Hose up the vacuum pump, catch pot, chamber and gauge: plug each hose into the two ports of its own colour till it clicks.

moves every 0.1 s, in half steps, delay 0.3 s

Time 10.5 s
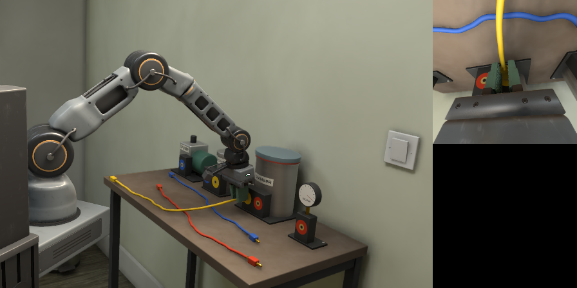C513 R534621579516598511442500582015e463525542

hold
R521502513504500492500
hold
hold
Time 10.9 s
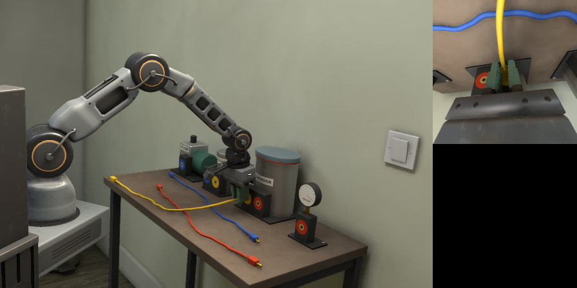C513 R534621579515598511442500582015e463526542

R521502513
R523502513
R525502516504502494500
R527502518
R527502516504500492500
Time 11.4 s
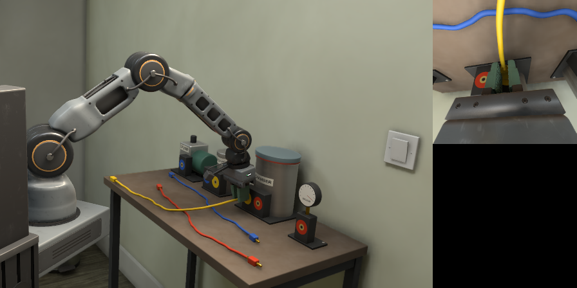C513 R534622579516598512442500582015e464526542

R525502516
hold
hold
R517500511502502496500
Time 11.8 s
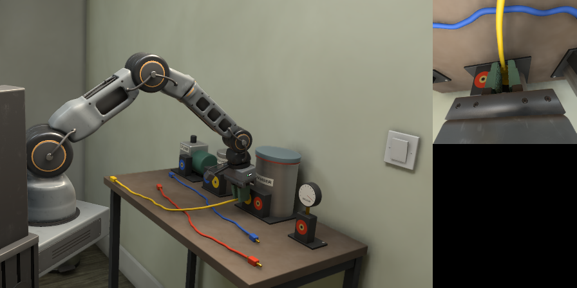C513 R535622579516598512442499582015e464526542

R512500507
R506500502500500498500
R500500500498500500500
R498500500
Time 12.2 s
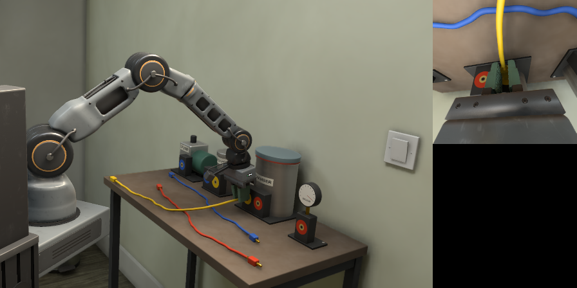C513 R535622579517598513442499582015e463526542

hold
hold
R498500500500500500512
hold
hold
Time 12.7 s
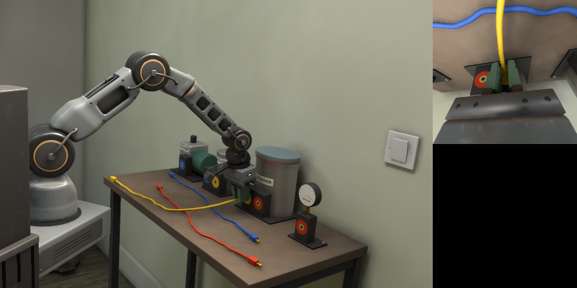C513 R535622579517598512442500582015e463525542

hold
hold
hold
hold
hold
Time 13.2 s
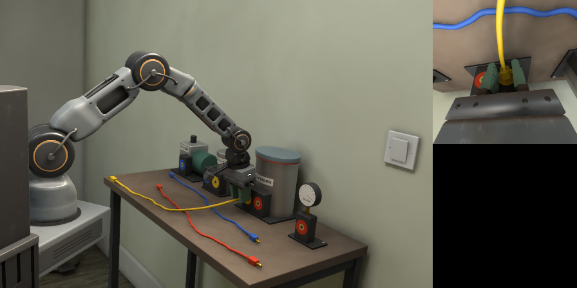C513 R534622579517598512442500582027e463525542

R492480496500494500503
R480462493500486500500
R452446499500472500500
R425446516500460502500
R404462536500454502500
R393484554500454500500
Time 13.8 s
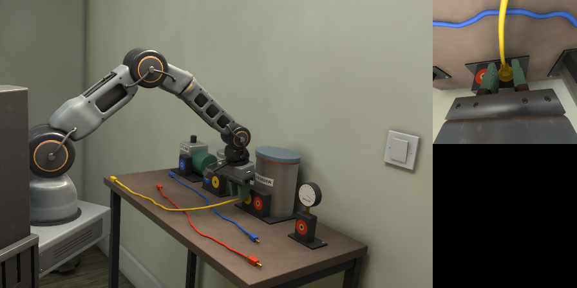C513 R532617578516598513437500578027e458520540

R388498562500452500500
R388500564500452502500
R388502562500454502500
R386502561500454500500
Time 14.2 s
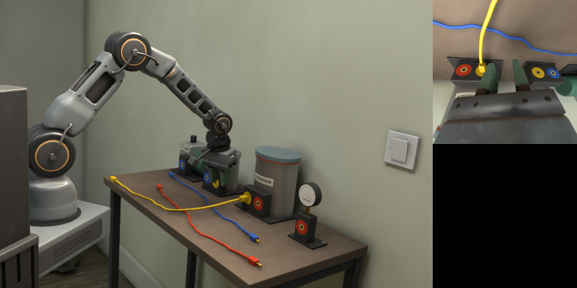C513 R512610587511598517416500554030e446511541

R386500561500452500500
R386500561500452502500
R388500562500454502500
R388500564500454502500
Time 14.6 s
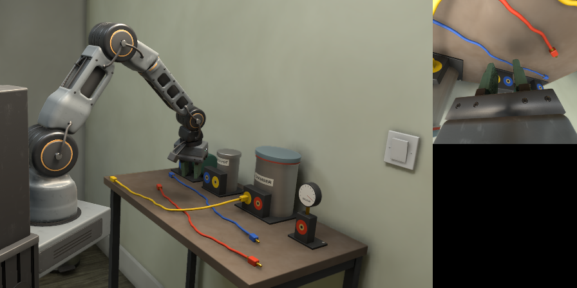C513 R488610600505598520403501523030e437508544

R388500564502454502500
R388500562502452502500
R388502562500452500500
R388506562500454500500
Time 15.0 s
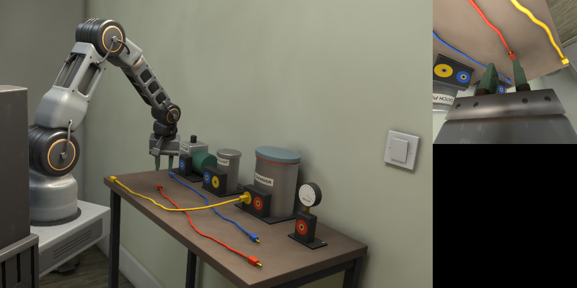C513 R465610612498598520401500489030e429507548

R394516560500456502500
R405526552502460502500
R428530540502470502500
R450528527500480500500
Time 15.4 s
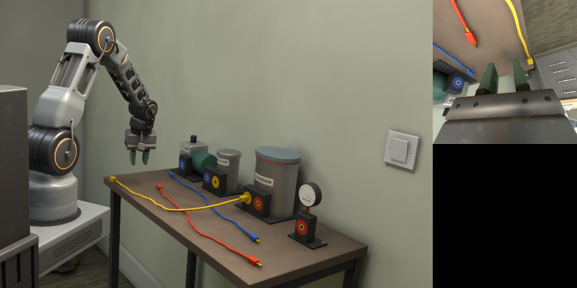C513 R442611625492598518410500457030e422509555

R475518515500490500500
hold
hold
hold
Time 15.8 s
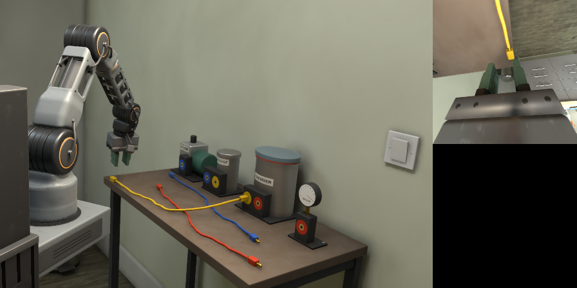C513 R428617632488598516420500440030e419512561

hold
hold
R502500500
hold
hold
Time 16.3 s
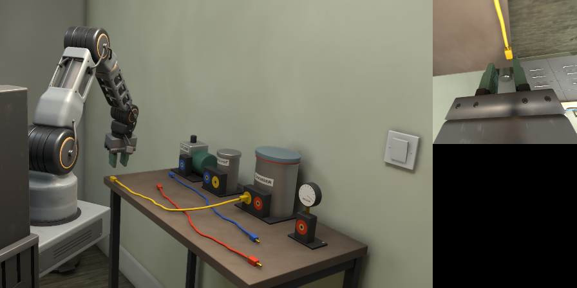C513 R428617632488598516420500440030e419512561

hold
R496514500500498500500
R490530499502496502500
R488540499502496502500
R490542499502496500500
R494538500
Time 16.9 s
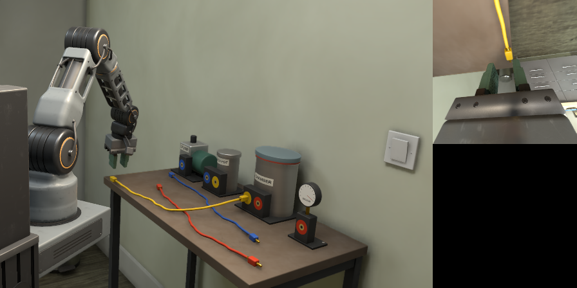C513 R427620632487598517421500439030e420513563

R496534500
R500528500
R500526498
R502516500
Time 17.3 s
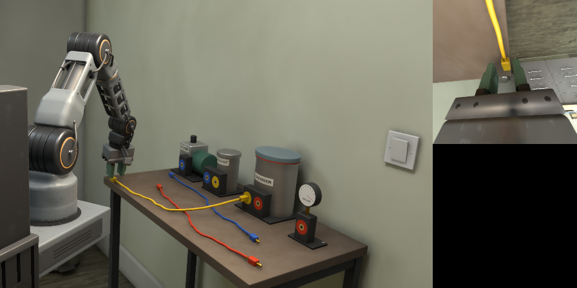C513 R426628632487598517422500438030e420517567

hold
hold
R500498500500500500470
hold
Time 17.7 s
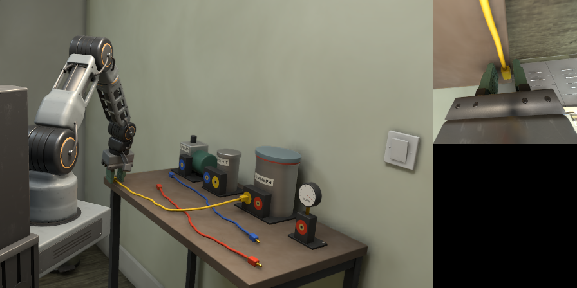C513 R426632632487598517422500438030e420519569

hold
hold
hold
hold
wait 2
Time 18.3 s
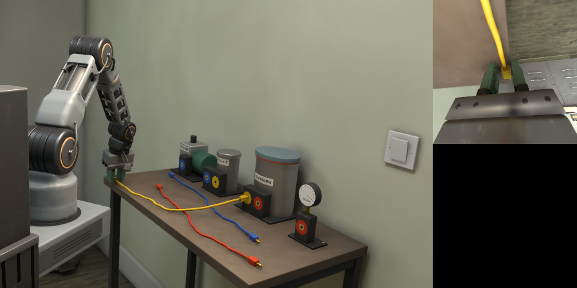C513 R426631632487598517422500438018e420519569

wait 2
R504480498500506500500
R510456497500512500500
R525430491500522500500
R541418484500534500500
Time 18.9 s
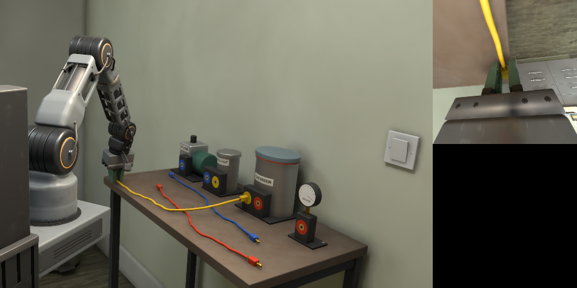C513 R426631632487598517422500438015e420518568

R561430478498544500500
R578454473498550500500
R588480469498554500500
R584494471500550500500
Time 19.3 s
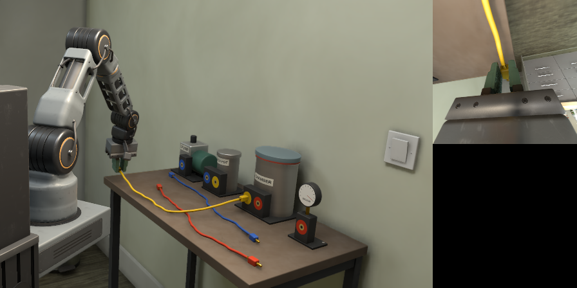C513 R432617630490598520411500454016e421510558

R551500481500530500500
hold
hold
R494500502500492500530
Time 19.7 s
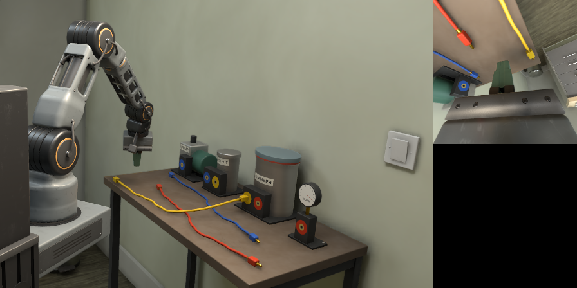C513 R449613624497598522401499488000e425508554

R488500505500484500500
R477500509500472500500
R469502512500462500500
R459506514500454500500
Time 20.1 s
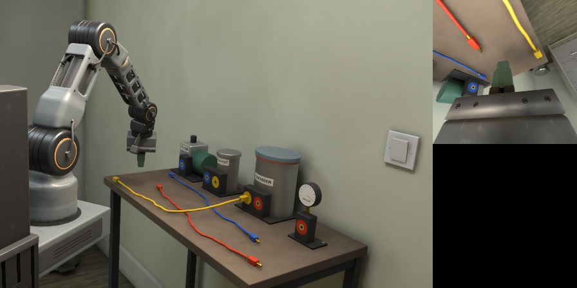C513 R449613624497598521401500486000e425509554

R451512517498452500500
R443522523498456500500
R438532524500462500500
R447534521500474500500
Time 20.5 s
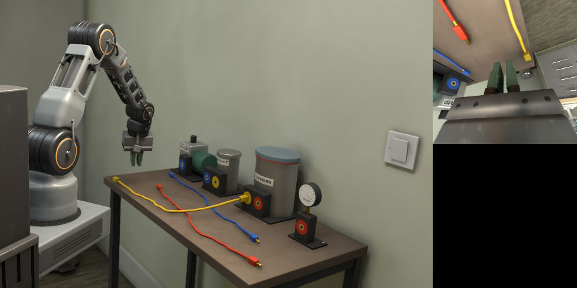C513 R442613626491598519409500459018e423510557

R463528516500488500500
R481516509
hold
R500500500502500500500
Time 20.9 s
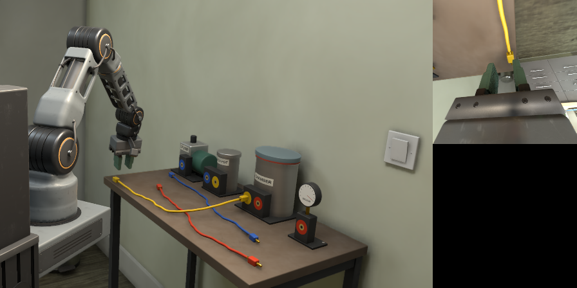C513 R430620631487598516421500439030e421514563

hold
hold
R498514498
R496528498500502500500
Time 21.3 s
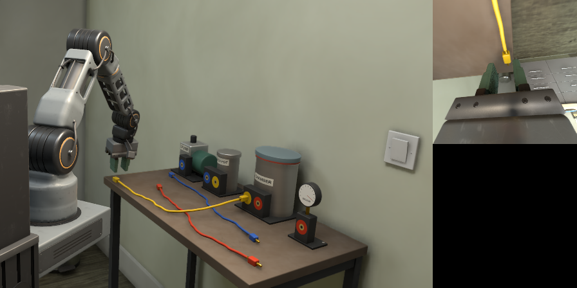C513 R429621632487598516421500438030e420514563

R496538498
R498538500502502502500
R498534500
R500528500
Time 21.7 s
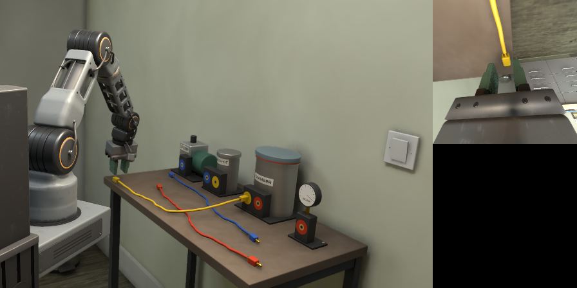C513 R428625631487598517421500439030e421516566

R500514500
hold
R500500498
R500500498500500500470
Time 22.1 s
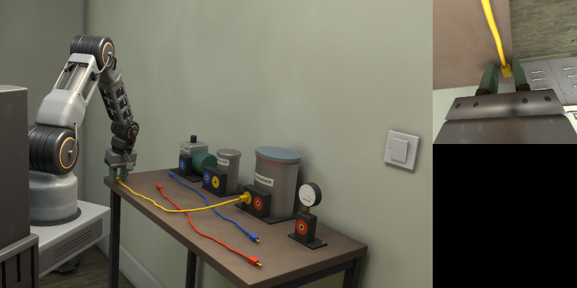C513 R428631631487598517420500440030e422519568

R500500500
hold
hold
hold
hold
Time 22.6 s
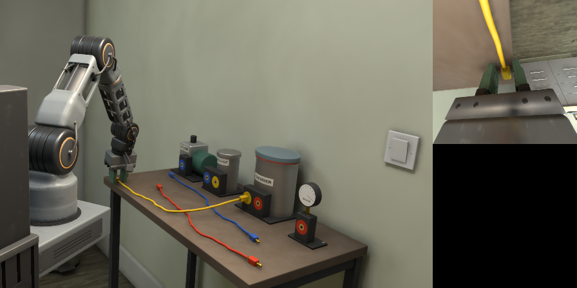C513 R428631631487598518420500440029e422518568

hold
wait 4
R504480498500504500500
R510458497500512500500
R523430491500524500500
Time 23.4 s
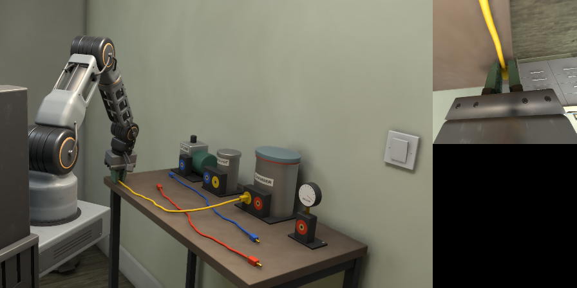C513 R428631631487598518420500440015e422518568

R537418486500534500500
R557428479500542498500
R576454474498550498500
R586478471498554500500
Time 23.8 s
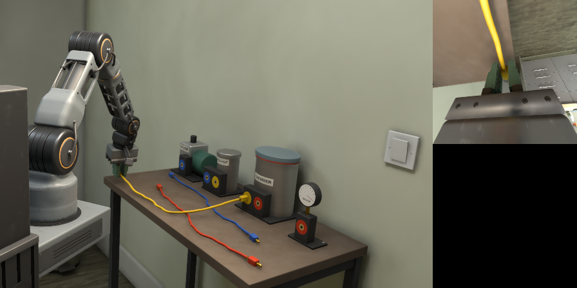C513 R431621630489597519414500450015e421512560

R590492469500554500500
R590498465500552500500
R590500467498552498500
R590500467498554498500
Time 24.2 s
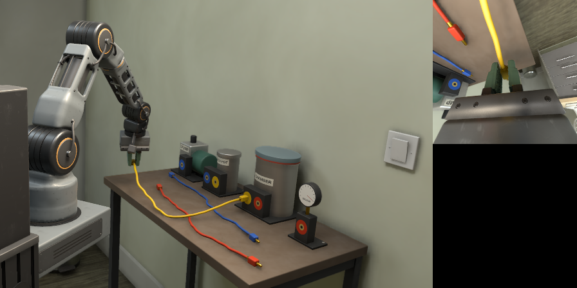C513 R447613625496598521401500483015e425508554

R590500467500554498500
R590500465500554500500
R590500465500552500500
R584502469500550500500
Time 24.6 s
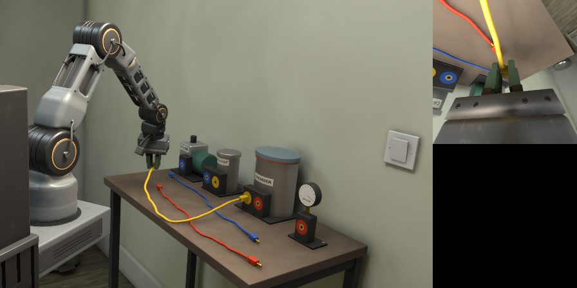C513 R466612618505598521402500521015e431509551

R578502473498546498500
R565506478498540498500
R555510485500534500500
R549518491500532500500
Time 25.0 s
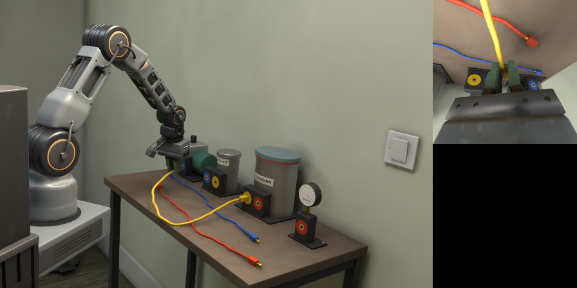C513 R484613611512598518417500555015e437511550

R544526497500530500500
R534534504500526500500
R526536508500520500500
R514524505
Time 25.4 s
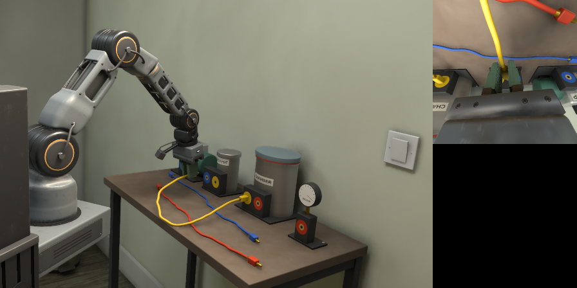C513 R495616608516598514433500574015e443515552

R506508502500504498500
hold
hold
hold
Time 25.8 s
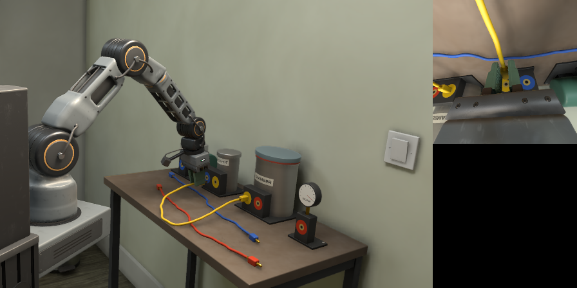C513 R500622609517598512442500582015e446519555

hold
R498500500
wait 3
R514500503500500502500
R528500506
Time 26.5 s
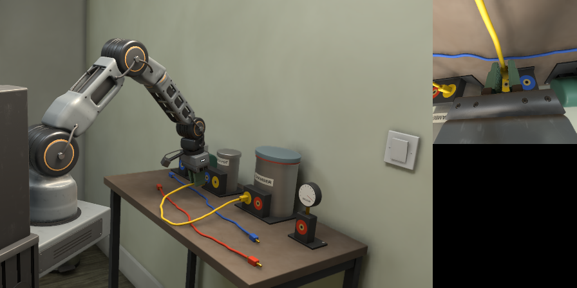C513 R500621609518598512443500582015e446518555

R534502508
R527502510
R523500511
R521500511
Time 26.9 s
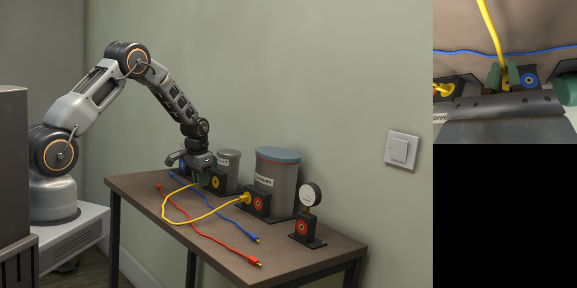C513 R504622610517598512443500582015e448521556

R519500513
R519500513502500498500
R523500515
R523500515504500496500
